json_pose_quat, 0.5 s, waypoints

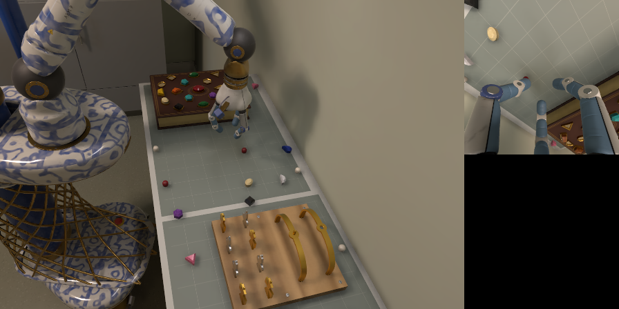R 527 52 92, -1 1 -100, -65 76 1, 42, tips 0 -29 146, 25 15 147, -25 14 146. Base. Camera 545 -653 711, -1 70 -72, 99 8 7
{"arm": {"position": [0.527, 0.052, 0.092], "rotation": [0.003, 0.344, -0.939, -0.005], "gripper": 0.042, "thumb": [0.000, -0.029, 0.146], "index": [0.025, 0.015, 0.147], "middle": [-0.025, 0.014, 0.146]}, "base": [0.000, 0.000, 0.000]}

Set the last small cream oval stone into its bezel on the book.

{"arm": {"position": [0.590, -0.057, 0.056], "rotation": [-0.002, 0.267, -0.964, 0.001], "middle": [-0.025, 0.015, 0.147]}}
